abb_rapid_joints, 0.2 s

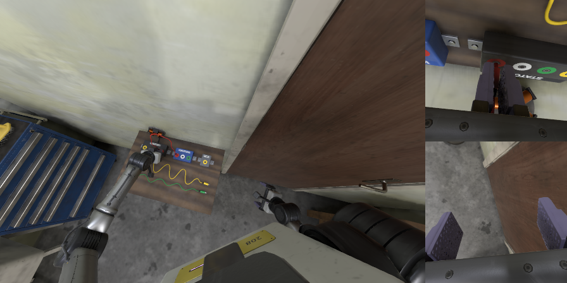R joints -58 -6 10 129 21 -46 106, 116 -250 83, 48 9 -88, 72 -61 33, 94. L joints 28 35 -57 84 39 -47 7, 527 191 64, 41 -28 -87, 57 82 0, 10. Torso joints 638. Base. Camera 210 -20 855, 32 -12 -94, -36 -93 0
T_ROB_R: MoveAbsJ [-57.6,-6.2,9.9,129.4,20.8,-45.9,105.8], vmax, fine, tool0;
T_ROB_R: g_MoveTo 94.0;
T_ROB_L: MoveAbsJ [27.6,34.5,-56.6,84.4,39.1,-46.9,7.4], vmax, fine, tool0;
T_ROB_L: g_MoveTo 10.1;
Set_torso [638.3];
Set_base [0.0,0.0,0.0];

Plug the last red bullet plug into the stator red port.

T_ROB_R: MoveAbsJ [-57.7,-6.2,10.0,129.4,20.9,-45.8,105.8], vmax, fine, tool0;
T_ROB_L: MoveAbsJ [27.2,34.2,-56.7,83.7,38.9,-46.1,7.2], vmax, fine, tool0;
T_ROB_L: g_MoveTo 0.0;
Set_base [-0.1,0.0,0.0];
